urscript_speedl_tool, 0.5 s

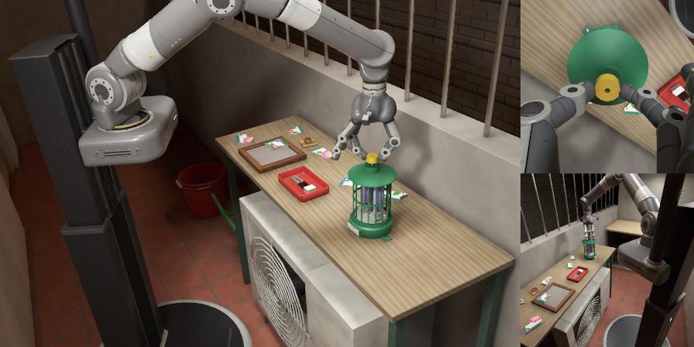R 241 640 1176, 0 100 0, -90 0 44, 26, tips 0 -26 176, 30 94 177, 0 24 178, -30 95 176. Base. Camera 883, -5 50 87, 100 10 0

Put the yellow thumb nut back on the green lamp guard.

speedl(in_tool([0.000, 0.001, 0.026, 0.00, 0.00, 0.00]), a=5)
rq_move(236)
set_thumb([0.000, 0.000, 0.000])
set_index([0.000, 0.000, 0.000])
set_middle([0.000, 0.000, 0.000])
set_ring([0.000, 0.000, 0.000])
set_base([0.000, 0.000, 0.000])
